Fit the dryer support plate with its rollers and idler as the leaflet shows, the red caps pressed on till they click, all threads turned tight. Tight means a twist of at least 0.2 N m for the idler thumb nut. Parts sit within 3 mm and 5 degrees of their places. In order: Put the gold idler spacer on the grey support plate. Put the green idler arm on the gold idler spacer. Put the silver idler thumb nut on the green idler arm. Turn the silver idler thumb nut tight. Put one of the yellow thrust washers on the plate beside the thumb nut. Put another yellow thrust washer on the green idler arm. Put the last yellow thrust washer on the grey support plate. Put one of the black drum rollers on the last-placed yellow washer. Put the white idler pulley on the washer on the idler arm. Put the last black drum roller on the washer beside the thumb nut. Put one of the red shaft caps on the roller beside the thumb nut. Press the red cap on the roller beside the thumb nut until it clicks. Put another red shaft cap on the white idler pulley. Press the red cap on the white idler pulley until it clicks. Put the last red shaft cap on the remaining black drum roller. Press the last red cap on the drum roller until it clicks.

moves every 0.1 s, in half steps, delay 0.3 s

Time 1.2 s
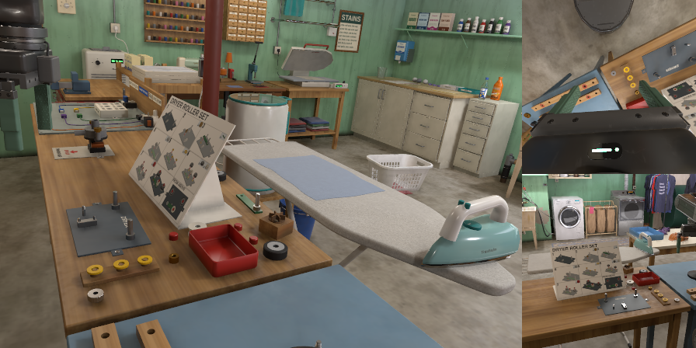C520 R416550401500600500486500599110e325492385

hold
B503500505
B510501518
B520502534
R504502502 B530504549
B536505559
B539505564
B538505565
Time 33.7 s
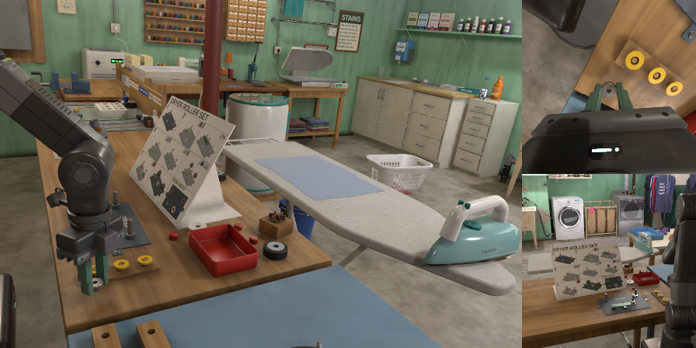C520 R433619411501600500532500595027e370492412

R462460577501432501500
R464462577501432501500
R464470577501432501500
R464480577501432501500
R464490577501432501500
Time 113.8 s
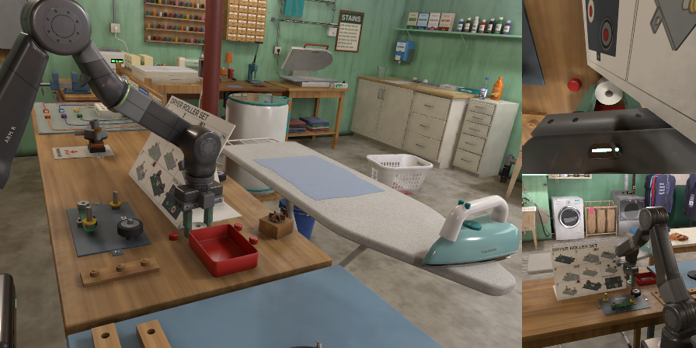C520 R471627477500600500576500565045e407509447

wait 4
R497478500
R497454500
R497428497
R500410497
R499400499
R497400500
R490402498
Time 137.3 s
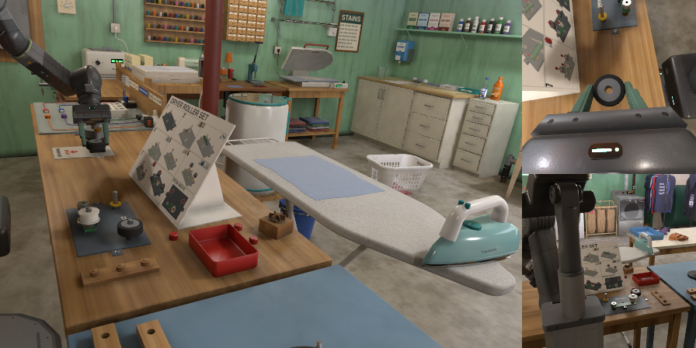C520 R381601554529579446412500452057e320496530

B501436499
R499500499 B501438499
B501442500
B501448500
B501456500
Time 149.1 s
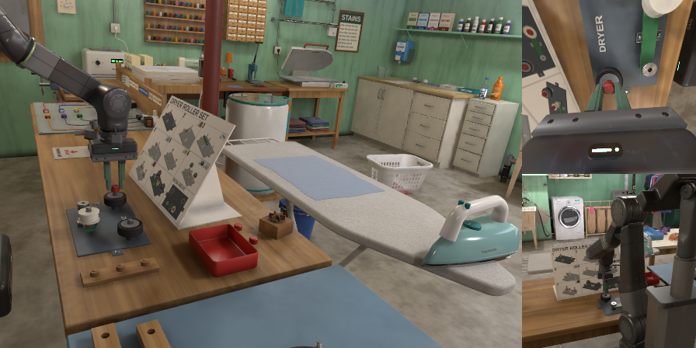C520 R412613503500600500412500452021e351494467

R500516500
R500518500
hold
hold
hold
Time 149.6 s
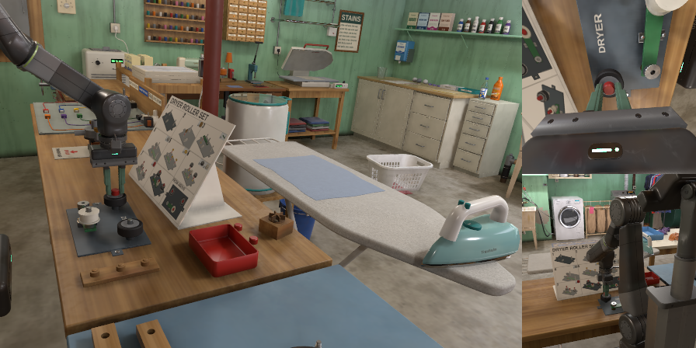C520 R412616503500600500412500452022e353494469

R497504500
R497500500
R499498499
R500496500
hold
hold
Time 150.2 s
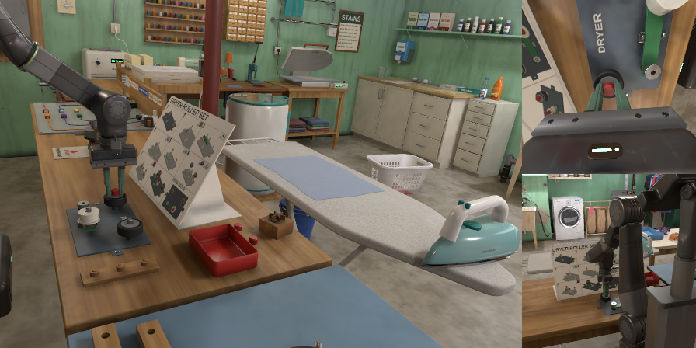C520 R412616503500600500412500452021e353495469

hold
R499500499
R499502499500500500510
R500502500
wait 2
R499496499
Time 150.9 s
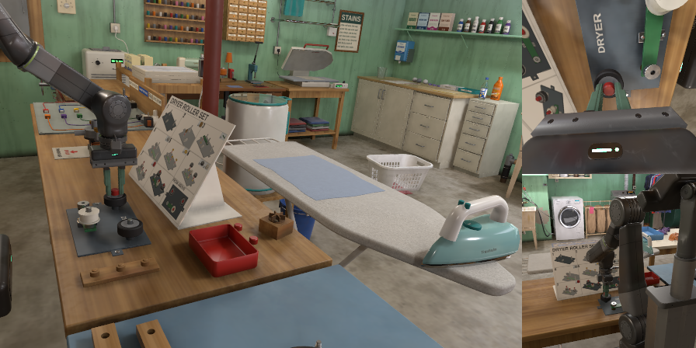C520 R412616503500600500412500452021e353495469

R499482499
R499468499
R499476499
hold
hold
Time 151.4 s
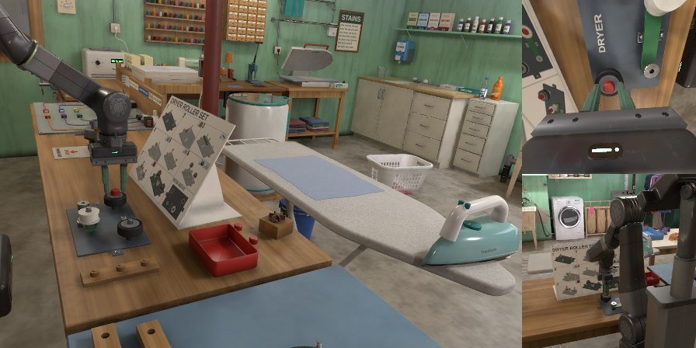C520 R412612503500600500412500452031e351494467

R500500500500500500469
hold
hold
hold
hold
hold
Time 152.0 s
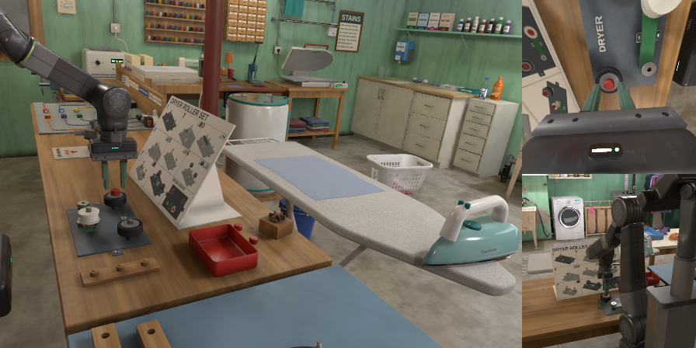C520 R412611503500600500412500452017e350494467

R499500499
R499506499
R499510499
R500514500
R500518500
R500524500
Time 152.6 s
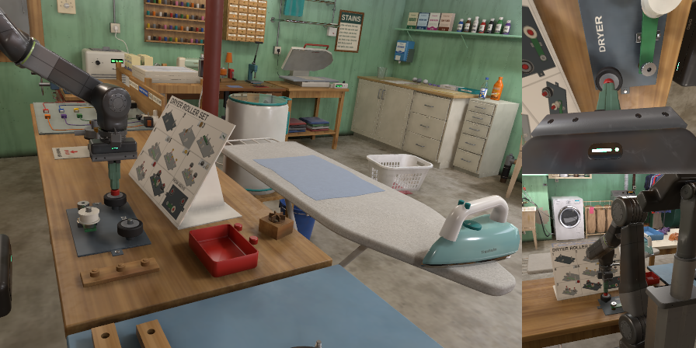C520 R412612503500600500412500452000e351494467

R500526500
R500528500
R500526500
R500514500
R500502500
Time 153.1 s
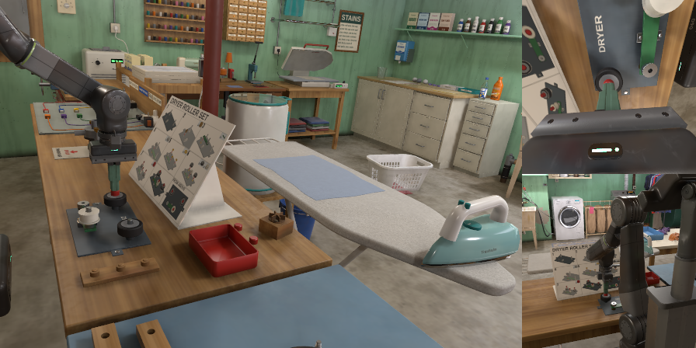C520 R412613502500600500412500452000e351494468

R500494500
R500488500501500499533
hold
R499496499500500500500
hold
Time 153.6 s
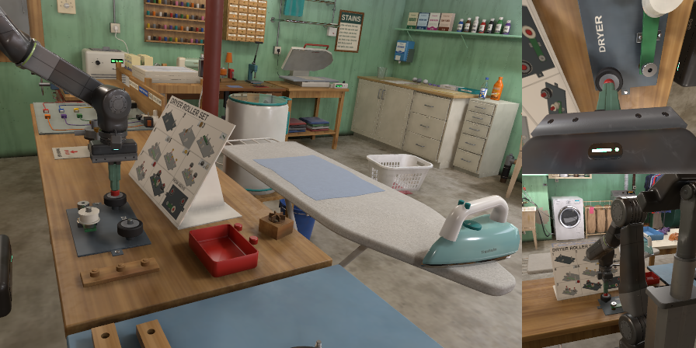C520 R412612503500600500412500452000e350494467

hold
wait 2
R500514500
R500526500500500500467
R499518499
R499506499
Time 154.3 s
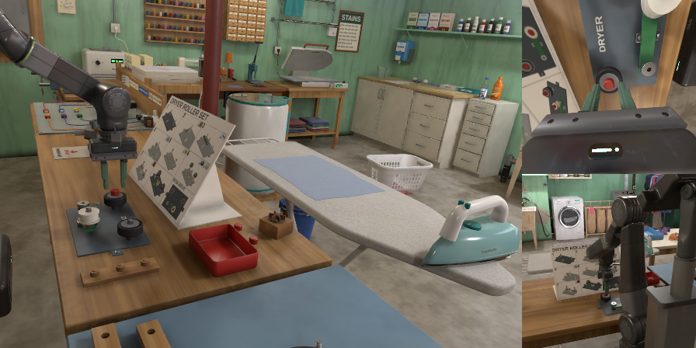C520 R412612503500600500412500452033e351494467

hold
hold
hold
hold
hold
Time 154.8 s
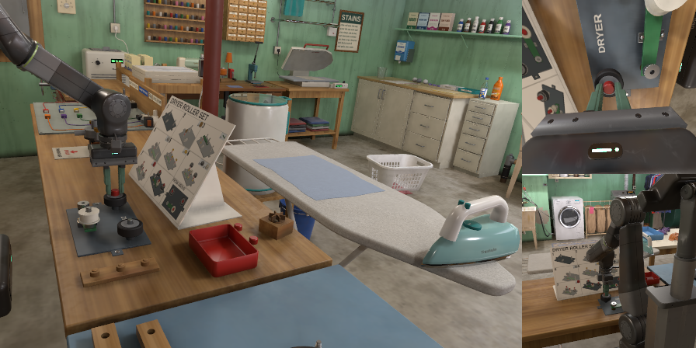C520 R412615503500600500412500452021e352494468

R500498500
R500496500
hold
hold
R500496500500500500512
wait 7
R496500498
hold
hold
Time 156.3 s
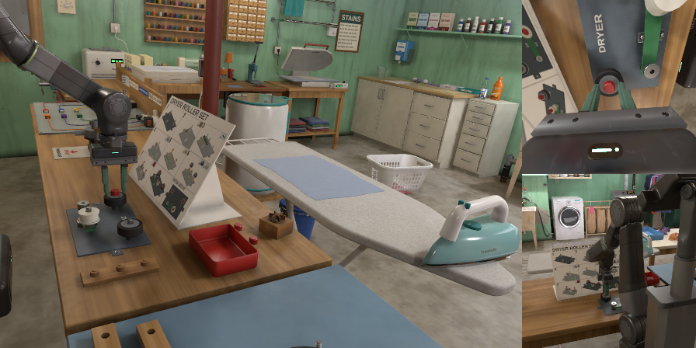C520 R412615503500600500412500452033e352494468

hold
R500480500
R503456497
R515438490503500500500
R534434481503500500507
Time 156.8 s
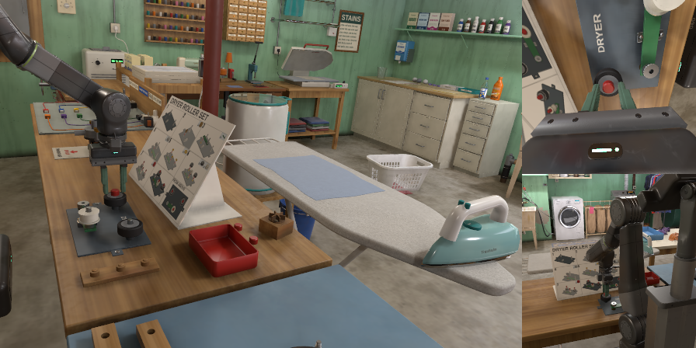C520 R411613503500600500412500452033e351494467

R559454467504500502500
R578478455505500503500
R586492453507500505500
R586496453507500505500
R586492453505500503500
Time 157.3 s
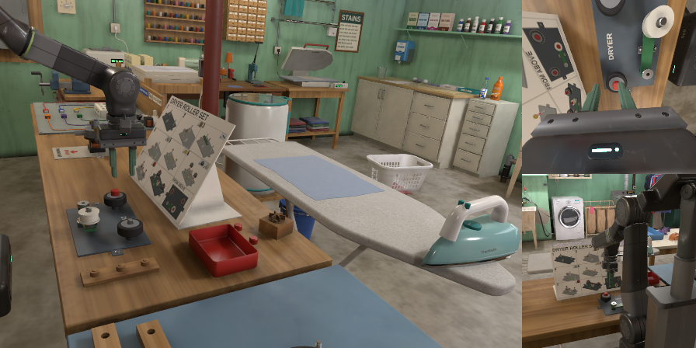C520 R424600496498600504412500452041e351493463

R588486454507500502500
R587484457507500502500
R587486460505500503500
R590490468507500505500
R593498476508500503500
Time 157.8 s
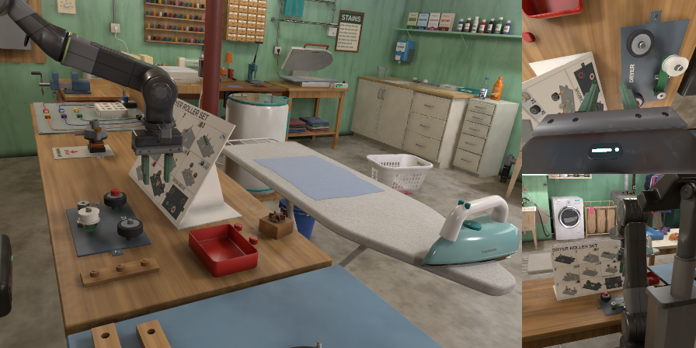C520 R448597483495599511412500452040e369498464

R594514488507500502500
R591526502505500503500
R587532519505500503500
R583534533507500502500
R577534541507502502500
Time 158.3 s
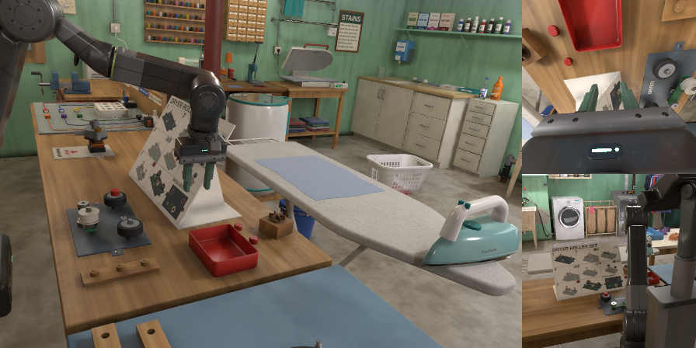C520 R475599478490598517412499452040e393510465

R570534542507502502500
R546540531
R523544517
R507536507501500499500
R500528503
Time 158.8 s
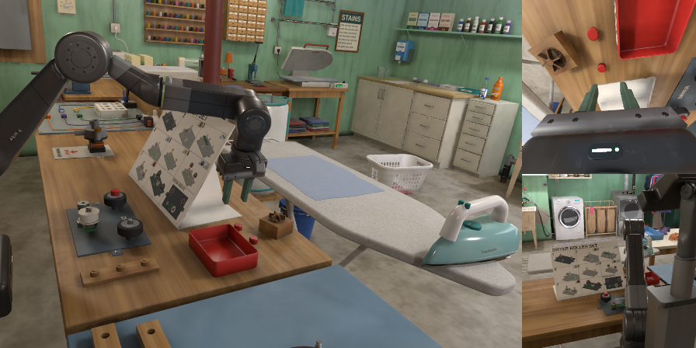C520 R495610488487597522412499452040e412527470

R497514500
hold
hold
hold
hold
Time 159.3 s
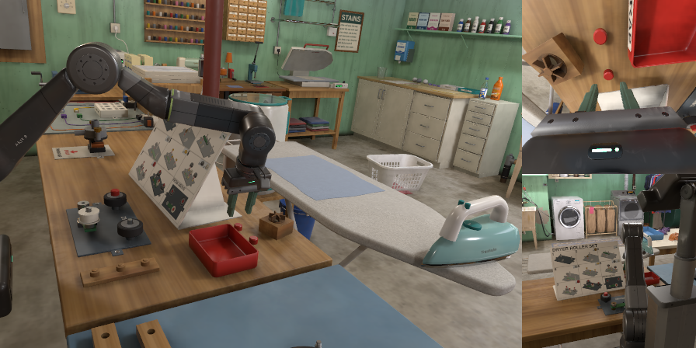C520 R496616489488597523412500452040e415529471

hold
R499496501
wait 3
R496510501
R496522501
R497532503
R496536501
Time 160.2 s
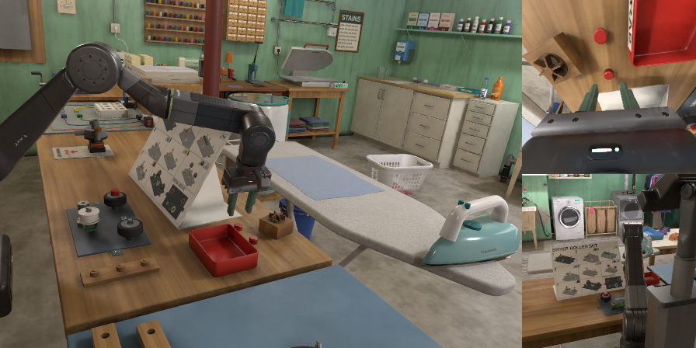C520 R496616489488597523412500452040e415530471

R497532500
R497520500
hold
R499500501
R499498501500500500460
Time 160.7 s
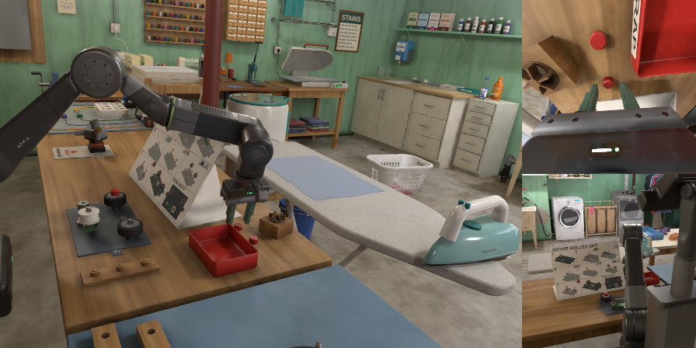C520 R496625489488597523412500452040e417532471

hold
hold
hold
hold
hold
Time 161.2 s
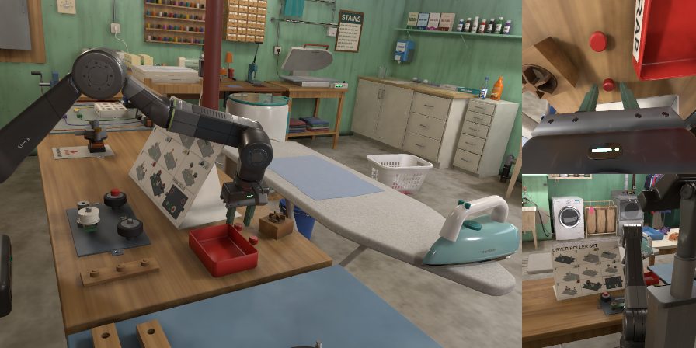C520 R496626489488597523412500452022e417532471

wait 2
R499478499
R497452500
R493426498
R487410498
R473402494
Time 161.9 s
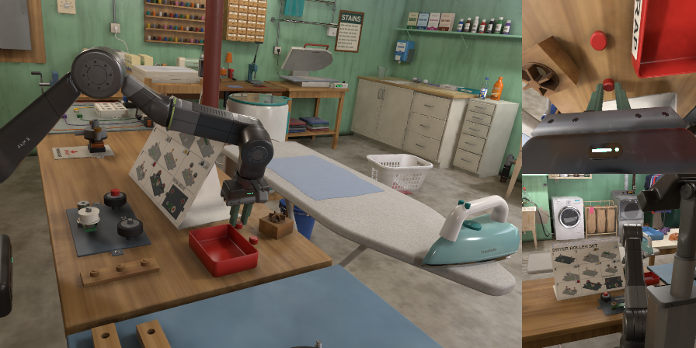C520 R496621489488597523412500453021e416531471

R462402491
R455404489
R452406489
R452408489
R448414487
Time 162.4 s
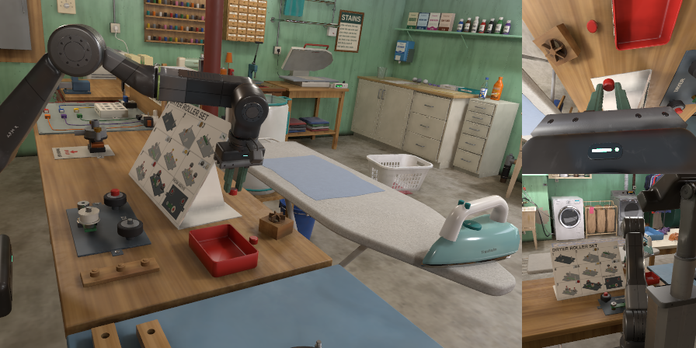C520 R488595487488597523412501453021e404518468

R429450483
R411488478
R402510475
R402522475
R401526476
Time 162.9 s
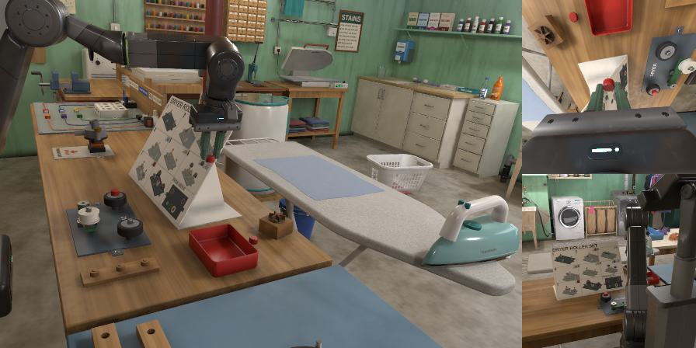C520 R471579483488597523412500453021e386505464

R401526476
R402524475
R402524475
R402526475
R402526475
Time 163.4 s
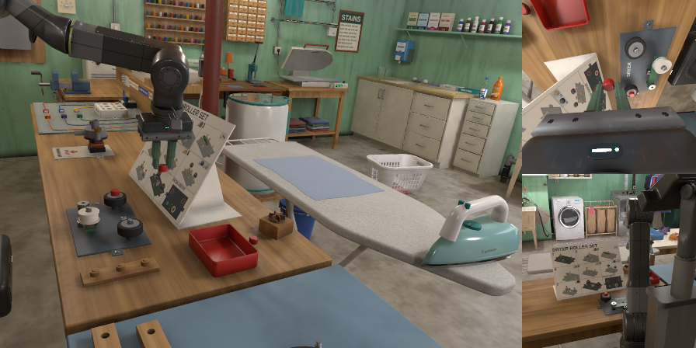C520 R444586475488597523412500453021e364496458

R405522475
R409520476
R423520480
R441520485
R465520491
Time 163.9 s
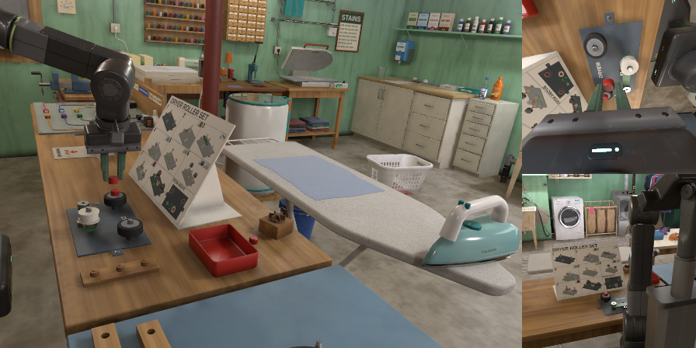C520 R417593468488597523412501453021e343492453

R483520496
R493514498
hold
hold
hold
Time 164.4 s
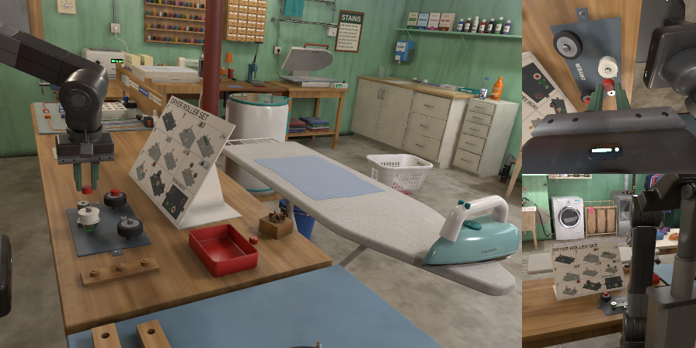C520 R408598466488597523412500452021e337492452

hold
hold
R503502500
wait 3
R499518501
R498536504
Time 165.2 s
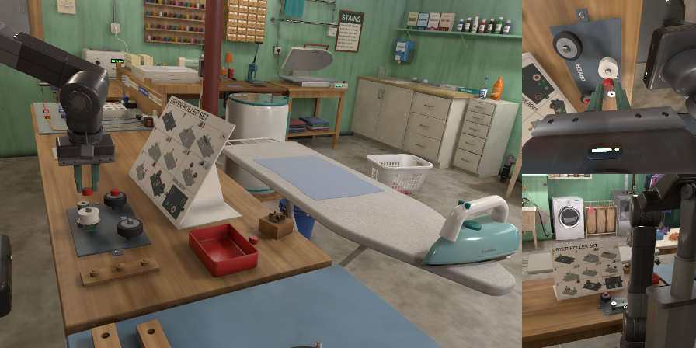C520 R409598466488597523412500452021e338492452

R498540504
R499532501
R497526500
R500518500
R500510500
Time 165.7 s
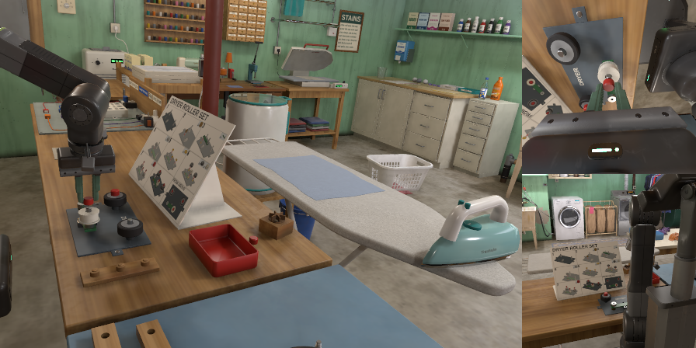C520 R408606467487597523412500452021e343492453

hold
hold
hold
R499500501500500500510
hold
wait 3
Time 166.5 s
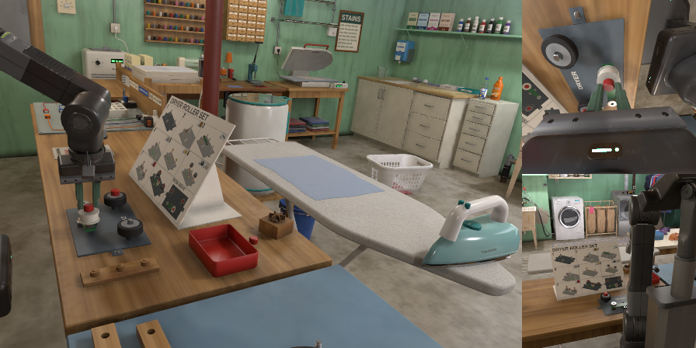C520 R408609466488597523412500452021e345492454

hold
R500498500496500498500
R500496497489500494500
R500494497481500490500
R500492497475500487500
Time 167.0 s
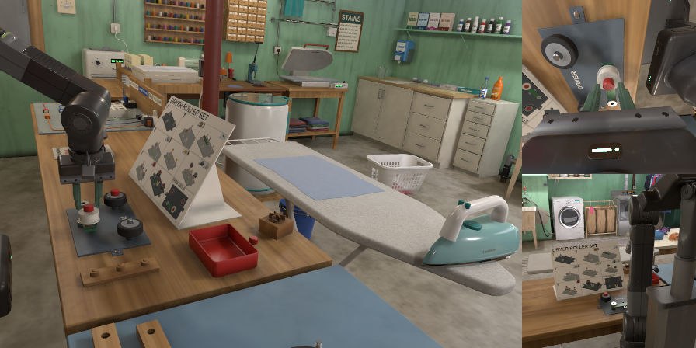C520 R409609467488597522412500453031e344492454

R500492497474500486500
R500494497481500488500
R501494499489500494500
hold
hold
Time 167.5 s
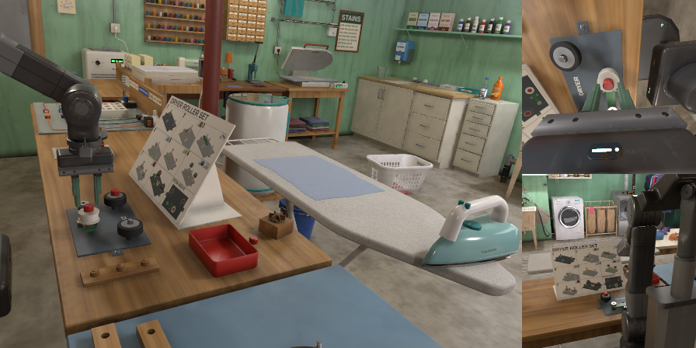C520 R409607466499600502412500453031e337492453

hold
R500500500500498500469
hold
hold
hold
hold
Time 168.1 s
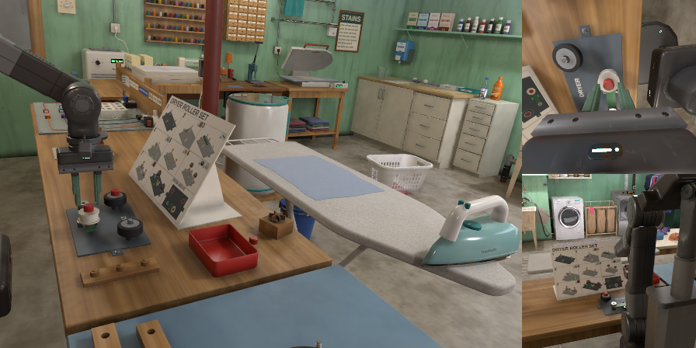C520 R409607466500600500412500452031e337492453

hold
R500504500
R500508500
R499512501
R497516500
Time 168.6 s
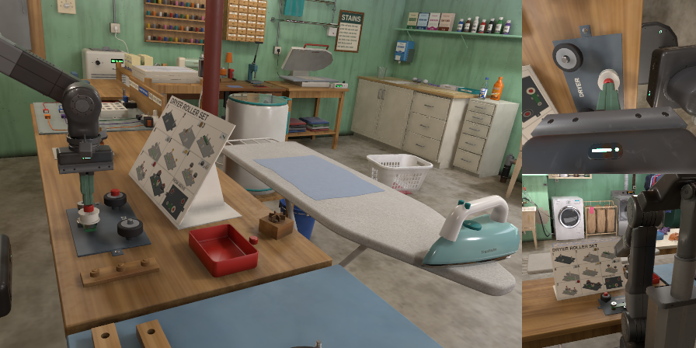C520 R409607466500600500412500452000e337492453

R497522500
R499526499
R500528500
hold
R500522500
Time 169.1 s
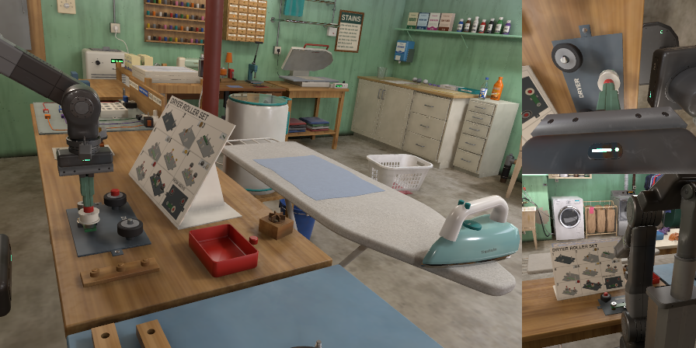C520 R409608466501600500412501452000e338491453

R499510499
R499500499
R499492499
R500490500500502500533
R499492501
